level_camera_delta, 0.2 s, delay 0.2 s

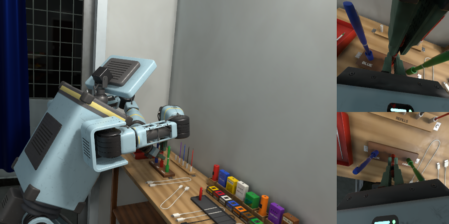R 18 549 1585, 0 100 0, 81 0 -59, 9. L 19 602 1587, 65 56 51, 61 1 -79, 9. Base. Camera 678, 2 21 98, 100 -9 0

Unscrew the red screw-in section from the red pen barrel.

R500499500501433500491 L499501500501500501491 B500500500
